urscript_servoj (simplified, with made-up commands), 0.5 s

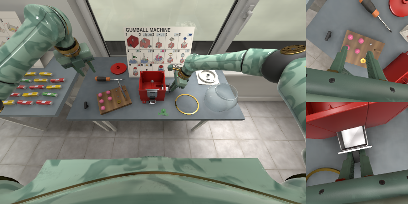R joints 94 26 -119 71 128 -53 139, 567 -128 32, 1 33 -94, 100 -1 0, 13. L joints 71 49 -51 107 117 -139 -52, 520 301 222, 18 11 -98, 50 -87 -1, 40. Torso joints 281. Base. Head 0 60. Camera 157 0 559, 50 0 -86, -1 -100 0
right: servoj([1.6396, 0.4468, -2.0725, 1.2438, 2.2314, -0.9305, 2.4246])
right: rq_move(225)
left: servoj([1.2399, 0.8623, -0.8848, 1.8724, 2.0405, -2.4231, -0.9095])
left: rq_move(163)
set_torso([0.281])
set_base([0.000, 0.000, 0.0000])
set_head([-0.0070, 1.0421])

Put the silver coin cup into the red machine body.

right: servoj([1.6370, 0.4166, -2.0720, 1.2346, 2.2246, -0.9244, 2.4474])
right: rq_move(255)
